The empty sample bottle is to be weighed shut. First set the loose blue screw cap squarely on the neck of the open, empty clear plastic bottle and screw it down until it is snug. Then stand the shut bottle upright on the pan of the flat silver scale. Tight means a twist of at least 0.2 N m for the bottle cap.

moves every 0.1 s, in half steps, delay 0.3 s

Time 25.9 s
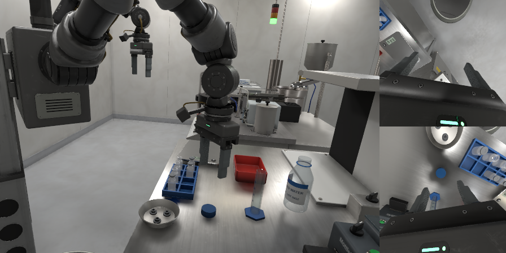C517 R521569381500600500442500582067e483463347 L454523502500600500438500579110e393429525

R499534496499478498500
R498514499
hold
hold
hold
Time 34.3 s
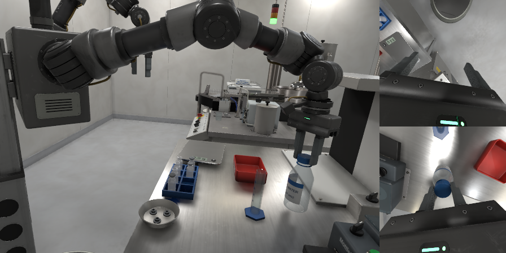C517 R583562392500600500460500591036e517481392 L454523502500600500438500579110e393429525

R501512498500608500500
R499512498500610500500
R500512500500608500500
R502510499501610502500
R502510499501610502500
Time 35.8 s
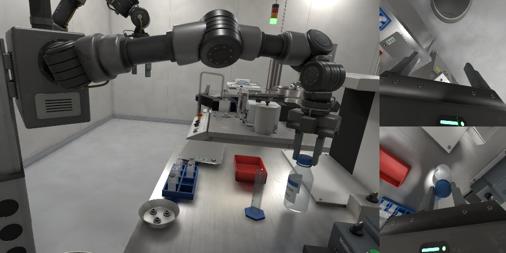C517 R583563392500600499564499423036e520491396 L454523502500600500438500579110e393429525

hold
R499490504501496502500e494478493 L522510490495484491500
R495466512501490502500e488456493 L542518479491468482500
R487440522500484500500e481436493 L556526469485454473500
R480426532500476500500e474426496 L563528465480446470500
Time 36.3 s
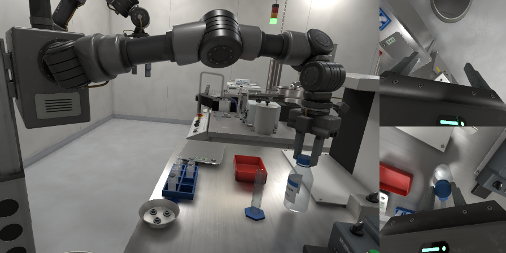C517 R583563391500600500551500414036e520491395 L454523502500600500438500579110e393429525

R469428546500466500500e468420496 L564530462473442470500
R460440558500458500500e466420497 L568530461469442469500
R455460572500452500500e468432496 L572530458465444470500
R453476581500448500500 L572530460463444470500
R450488586501446502500 L570530461460446473500
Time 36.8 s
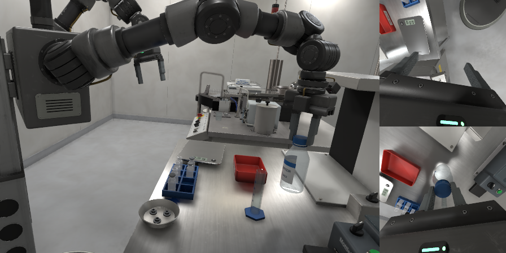C517 R579549398500600500565500424036e515475394 L468530495523597490415525547110e400435532

R448492586501444502500 L570528461456450474497
R447496589500444500500 L568528461453452477500
R447496589500444500500 L568528461448454476500e554566515
R447496589500444500500e494484522 L568526459446456477500
R448496586501446502500e498494523 L568524461445460479500
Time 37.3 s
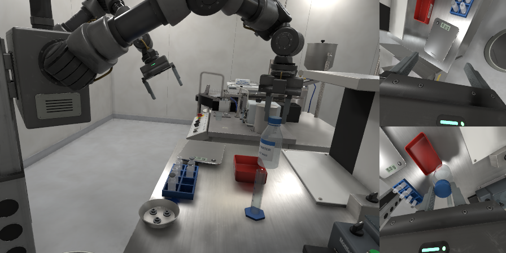C517 R567543418500600500592500461036e508462394 L486537484552583478415551491110e412447537

R446496585501448502500e500498525 L568526461442462482500
R445496583501450502500e499496527 L569526463439466481500
R441496576500456500500e496492526 L568526461437470482500
R439498568500464500500 L572528460435474482493
R442498553502476501500e501500512 L581534456436478484500
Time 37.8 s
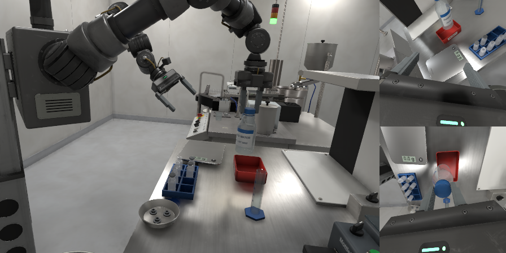C517 R553542441500600499600500510036e507458400 L503544474575559469438546437107e426466541

R446498539502486501500e503506503 L593538453443482486487e536666480
R457500524501492502500e502504499 L593540454458488490500e529648459
R467500515 L587538460475494492497e520626449
R479498508 L565528470488498495500e513582449
L542520480495498497465
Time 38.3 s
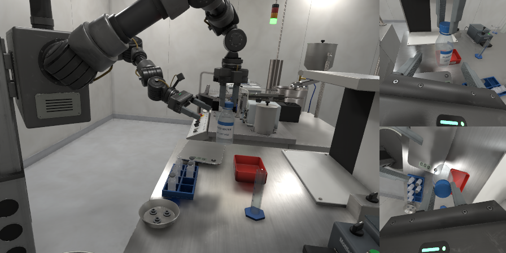C517 R539542457500600500593500537036e506457404 L523552464588529463459510409093e437501542

R496498501 L522508490499500498500
hold
hold
hold
hold
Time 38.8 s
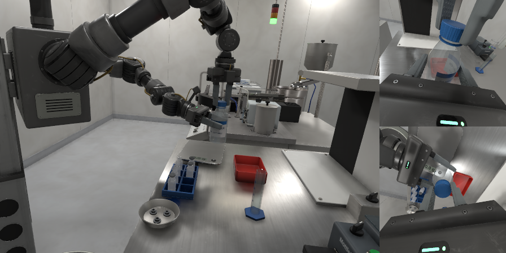C517 R534542459500600500592500539036e506457405 L539559456590522463462500407062e440520531

L500500500500500500495
hold
L500500500
hold
hold
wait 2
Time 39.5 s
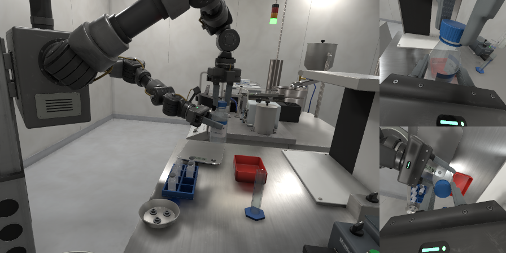C517 R534542459500600500592500538036e506457405 L539559457590522463462500407059e440520531

R500500500500536500500
R500500500500572500500
R500500500500588500500
R498500501500588500500
R498500501500588500500
R498500501500586500500
R498498501500574500500e498498501
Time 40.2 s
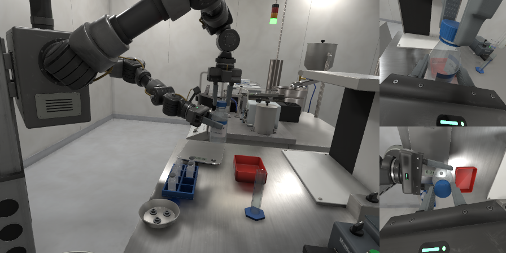C517 R534542459500600500600500500036e507458404 L539559457590522463462500408059e440520531

R500498500500560500500
R498498501500554500500
R498498501500552500500
R500500500500552500500
R502500499500552500500
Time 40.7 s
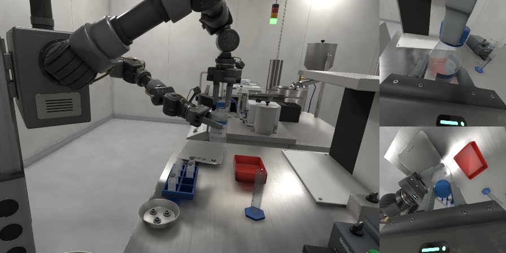C517 R534542459500600500578500438036e507459404 L539559456590522462461500408060e440520531

R500500500500552500500
R498498501500550500500
R500500500500532500500
R500500500500516500500
hold
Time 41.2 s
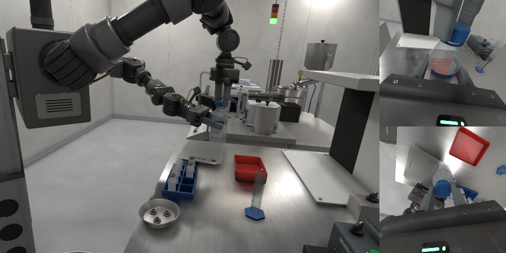C517 R534542459500600500544500410036e508460404 L539559457590522462461500408059e440520531

hold
R500500500499500498526
hold
R500500500500502500500
hold
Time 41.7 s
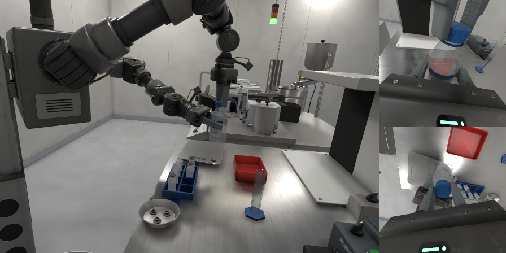C517 R534542459500600500531500405036e509461403 L539559456590522462461500408060e440520531

hold
hold
R498494501
R497468495
R492440484e470458487 L497500503
R477438454e465456455 L487502522
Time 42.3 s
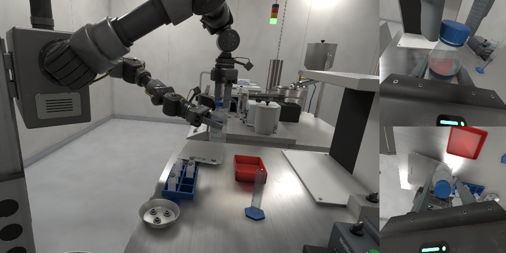C517 R534542459500600500531500405062e509461403 L539559457590522463462500407060e440520531

R463454429e465464429 L475508546500498500500
R463474429e468474428 L464516574
R472486443 L457526588500496500500
R487496473 L462538583
R496500493 L472550565500498500500
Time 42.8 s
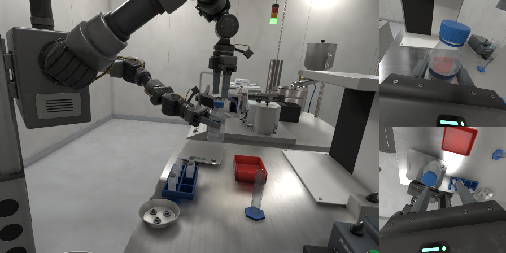C517 R530531451500600500531500405062e502453395 L537560461590522463463500407060e439520536

L482550540
L491540521
L495522505
hold
hold
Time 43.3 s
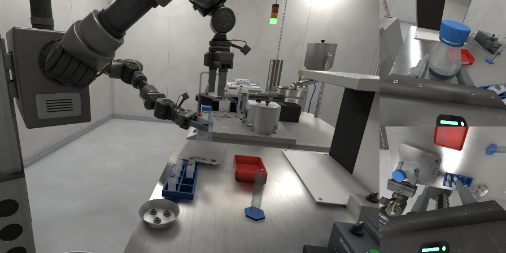C517 R527529443500600500531500405062e499451387 L528570479591522465464500407060e432524550

L501500502
hold
hold
hold
L500504500
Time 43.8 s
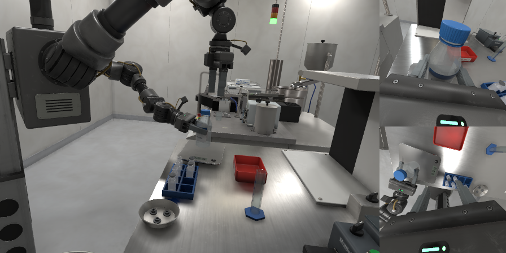C517 R527529443500600500531500405062e499451387 L528572480591522465464500407060e432526551

L500508500
L498512501
L498512501
L500512500
L500510500
L500512500
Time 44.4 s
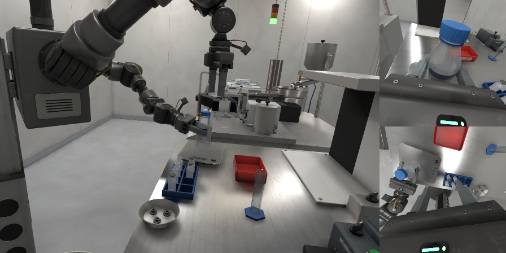C517 R527529443500600500531500405062e499451388 L528574480591522465464500407060e432528550

L498512501
L500500500
hold
hold
hold
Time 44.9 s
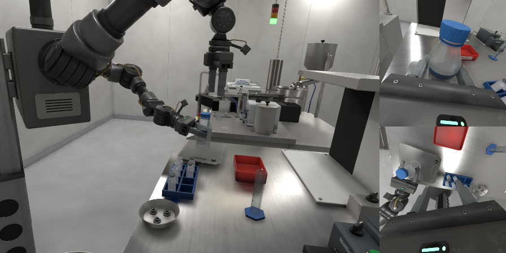C517 R526529443500600500531500405062e499451388 L528576480591521465464500407060e432529550

L498500501
hold
L498500501500500500540
L500500500
hold
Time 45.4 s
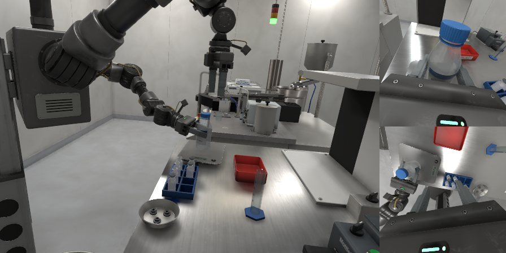C517 R526529443500600500531500405062e499451388 L528576480591522465464500407060e432529550

hold
hold
hold
hold
hold
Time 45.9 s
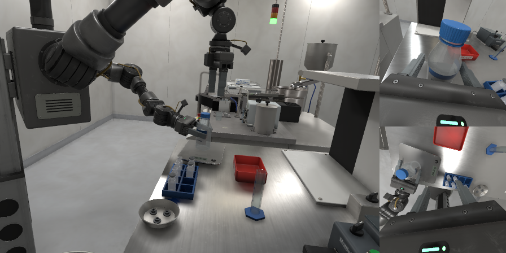C517 R527529443500600500531500405062e499451388 L528576480591522465464500407089e432529550

L488496503
L466492513
L438482525
L414466533
L404452536e465458569
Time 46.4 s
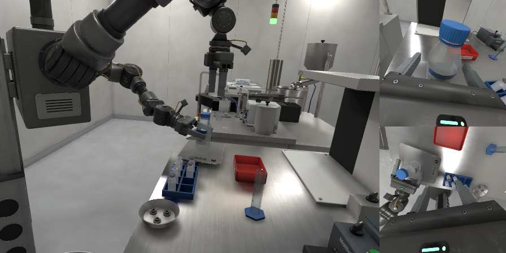C517 R527529443500600500531500405062e499451388 L527575480591522465464500407100e432529550

L413442531e466448561
L434442524
L455452516500500500500
L472468510
L487482506
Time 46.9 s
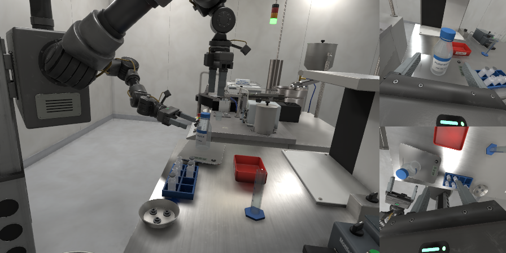C517 R526529443500600500531500405062e499451388 L507566487591522466465500406100e424520566

L496494501
hold
hold
hold
hold
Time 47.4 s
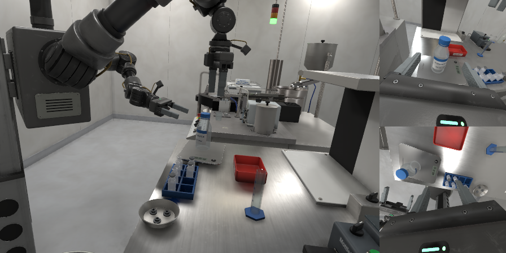C517 R526529443500600500531500405062e499451387 L500559490591522466465500406100e420514571

hold
hold
hold
hold
hold
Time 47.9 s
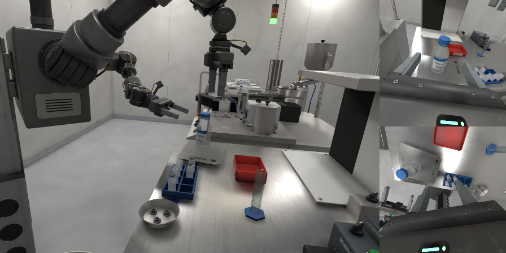C517 R527529443500600500531500405062e499451388 L500559490591522466465500406100e420515571

hold
hold
hold
hold
hold
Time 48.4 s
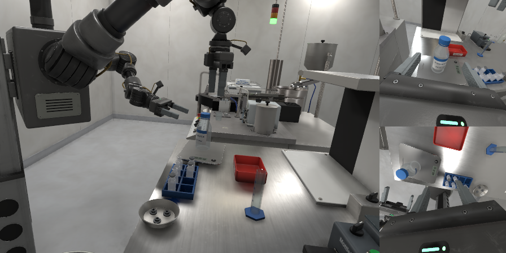C517 R527529443500600500531500405062e499451388 L500559490591522466465500406100e420515571

done
